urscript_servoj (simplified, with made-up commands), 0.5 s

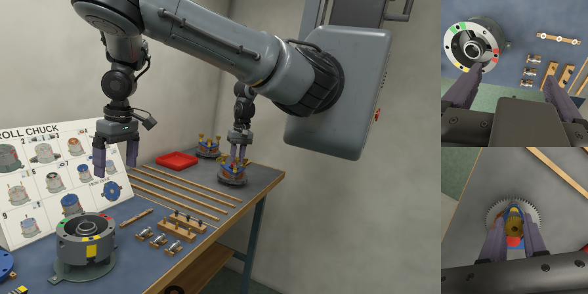R joints 98 59 -118 123 -70 -7 -163, 372 -291 981, 0 0 -100, 71 70 0, 26. L joints 116 51 -123 113 -72 10 149, 447 293 1074, 0 0 -100, 0 -100 0, 94. Torso joints 588. Base. Camera -107 831 1376, 43 -86 -28, -87 -48 14
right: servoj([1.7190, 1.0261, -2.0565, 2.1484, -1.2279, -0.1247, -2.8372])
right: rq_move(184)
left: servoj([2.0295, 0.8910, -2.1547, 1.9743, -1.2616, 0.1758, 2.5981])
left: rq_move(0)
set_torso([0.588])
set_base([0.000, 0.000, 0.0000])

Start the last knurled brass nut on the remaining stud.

right: servoj([1.6730, 1.0236, -2.0445, 2.1347, -1.2118, -0.1618, -2.6401])
right: rq_move(205)
set_base([0.000, 0.000, -0.0001])
